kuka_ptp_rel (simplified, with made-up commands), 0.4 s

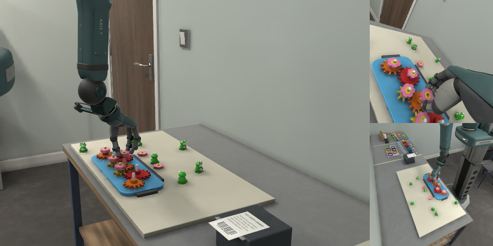R joints -29 61 124 -43 0, 434 223 86, 0 0 -100, 88 48 0, 28, tips 15 24 125, 24 66 126, 6 67 125. Torso joints 857. Base. Camera 212 -945 503, 32 91 -27, 94 -34 0

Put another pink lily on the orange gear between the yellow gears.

PTP_REL {A1 0.00, A2 1.86, A3 -0.93, A4 -0.91, A5 -0.20}
GRIP(12.8)
